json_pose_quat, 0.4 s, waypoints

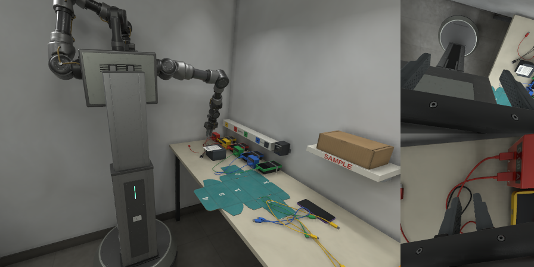R 276 -673 91, 29 5 -95, 15 -99 0, 20. L 260 -58 639, 0 0 -100, 0 -100 0, 110. Base. Camera -1168 94 653, 85 -41 -32, -42 -91 3
{"right": {"position": [0.276, -0.673, 0.091], "rotation": [0.012, -0.986, -0.075, -0.150], "gripper": 0.020}, "left": {"position": [0.260, -0.058, 0.639], "rotation": [0.001, -1.000, 0.000, 0.001], "gripper": 0.110}, "base": [0.000, 0.000, 0.000]}

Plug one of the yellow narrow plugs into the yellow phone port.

{"right": {"position": [0.240, -0.657, 0.095], "rotation": [0.066, -0.890, -0.431, -0.136]}, "base": [0.000, 0.000, -0.001]}
